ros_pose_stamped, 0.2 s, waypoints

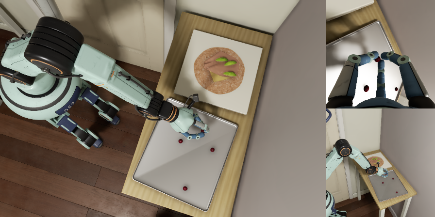R 588 195 61, 76 24 -60, 54 -75 39, 10, tips 0 -15 146, 8 5 145, -13 9 147. Base. Camera 567 -29 1036, -15 20 -97, 82 58 0
pose: {position: {x: 0.5877, y: 0.1947, z: 0.0613}, orientation: {x: 0.823, y: 0.351, z: 0.443, w: 0.045}}
gripper: {position: 0.0103}
thumb: {thumb_x: 0.0000, thumb_y: -0.0146, thumb_z: 0.1464}
index: {index_x: 0.0078, index_y: 0.0046, index_z: 0.1449}
middle: {middle_x: -0.0131, middle_y: 0.0089, middle_z: 0.1466}
base: {forward: 0.0000, left: 0.0000, turn_left: 0.000}

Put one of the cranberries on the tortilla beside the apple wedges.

pose: {position: {x: 0.5861, y: 0.2022, z: 0.0648}, orientation: {x: 0.823, y: 0.351, z: 0.444, w: 0.045}}
gripper: {position: 0.0000}
thumb: {thumb_x: 0.0000, thumb_y: -0.0117, thumb_z: 0.1453}
index: {index_x: 0.0077, index_y: 0.0044, index_z: 0.1450}
middle: {middle_x: -0.0108, middle_y: 0.0053, middle_z: 0.1454}
